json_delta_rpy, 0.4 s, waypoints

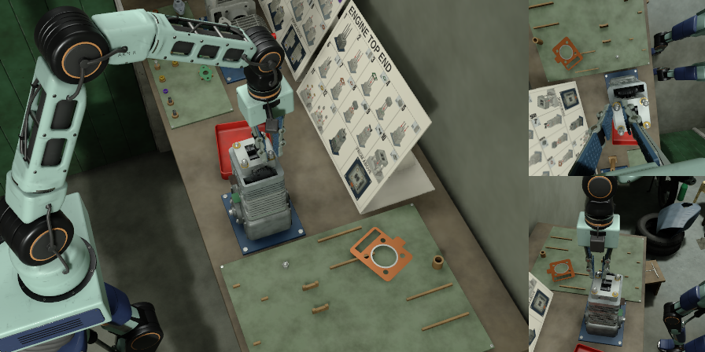R 499 118 253, 0 0 -100, -99 -10 0, 21. Base. Camera 258 -830 1469, 14 58 -80, 95 -31 -7

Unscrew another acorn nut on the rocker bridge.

{"arm": {"position": {"x": 0.0, "y": -0.1, "z": -0.4}, "rotation": {"roll": 0.1, "pitch": 0.1, "yaw": -33.9}, "grip": 0.00}}
